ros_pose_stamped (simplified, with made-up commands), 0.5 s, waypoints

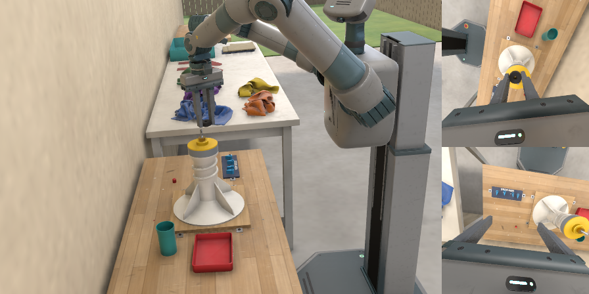R 554 -230 363, 0 0 -100, 0 100 0, 128. L 554 70 357, 0 0 -100, 90 43 0, 32. Base. Camera 496 1434 869, 1 -91 -41, -100 2 -8
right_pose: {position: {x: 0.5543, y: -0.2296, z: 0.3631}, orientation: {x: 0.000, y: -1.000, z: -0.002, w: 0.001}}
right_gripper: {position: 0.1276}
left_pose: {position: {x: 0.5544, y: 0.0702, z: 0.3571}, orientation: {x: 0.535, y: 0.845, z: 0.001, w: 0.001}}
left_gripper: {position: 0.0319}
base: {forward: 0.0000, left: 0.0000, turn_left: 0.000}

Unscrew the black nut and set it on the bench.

right_pose: {position: {x: 0.5668, y: -0.0403, z: 0.3635}, orientation: {x: 0.000, y: -1.000, z: -0.001, w: 0.000}}
right_gripper: {position: 0.1280}
left_pose: {position: {x: 0.4832, y: 0.1907, z: 0.2039}, orientation: {x: 0.750, y: 0.661, z: -0.002, w: -0.001}}
left_gripper: {position: 0.0000}
base: {forward: 0.0001, left: 0.0000, turn_left: 0.000}
